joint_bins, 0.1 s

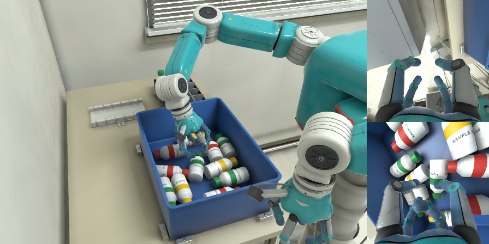R joints 88 68 -92 95 -57 71 -60, 446 -257 88, -23 32 -92, 5 -94 -34, 1, tips 0 -31 123, 25 0 123, 0 -17 79, -25 0 123. L joints 116 45 -100 89 -61 77 -15, 482 123 201, -1 1 -100, 27 -96 -1, 43, tips 0 28 123, 28 0 123, 0 -28 123, -28 0 123. Torso joints 388. Base. Camera 818 296 693, -40 -69 -60, -86 50 -1

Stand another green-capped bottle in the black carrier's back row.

130 128 125 128 129 126 156 1 128 128 128 128 128 128 128 128 128 128 128 128 128 128 128 128 128 128 128 86 128 128 128 128 128 128 128 128 128 128 128 128 128 128 128 128
